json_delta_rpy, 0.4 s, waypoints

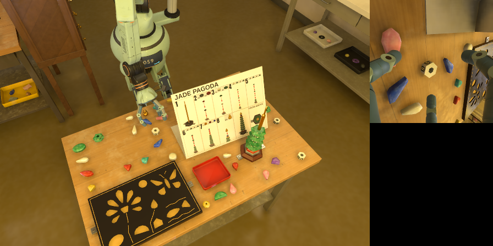R 443 -129 60, 61 8 -79, 69 -55 48, 100, tips 0 -58 147, 50 29 146, -50 29 147. Base. Camera 1199 -336 1029, -55 26 -79, 44 90 -2

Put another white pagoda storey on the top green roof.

{"arm": {"position": {"x": 0.6, "y": 0.0, "z": 0.6}, "rotation": {"roll": -0.1, "pitch": 0.0, "yaw": -0.1}, "grip": 0.62, "thumb": {"thumb_x": 0.0, "thumb_y": 17.5, "thumb_z": 1.5}, "index": {"index_x": 7.0, "index_y": 4.0, "index_z": 0.0}, "middle": {"middle_x": 7.0, "middle_y": -4.0, "middle_z": 0.0}}, "base": {"forward": 0.1, "left": 0.1, "turn_left": 0.0}}
